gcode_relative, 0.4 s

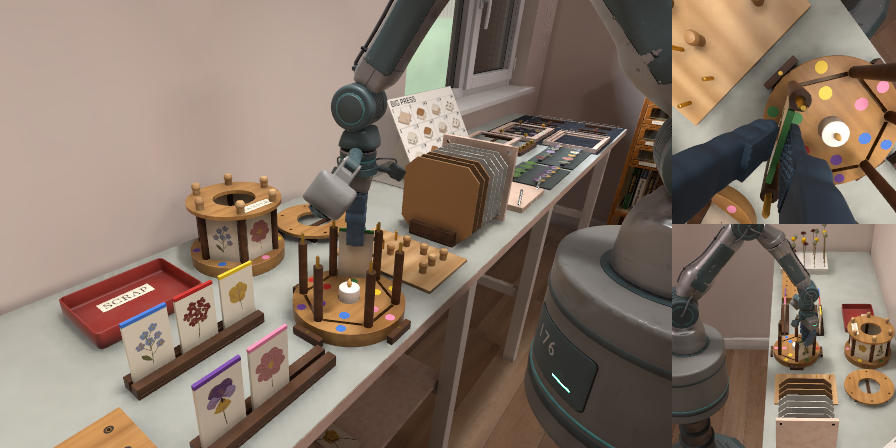R 442 -254 114, -1 -1 -100, 23 97 -1, 8. Base. Camera 530 488 496, -6 -90 -43, -100 6 2

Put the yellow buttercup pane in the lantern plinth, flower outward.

G91 G1 X0.7 Y2.2 Z19.2 A0.0 B0.0 C0.0 S9.0
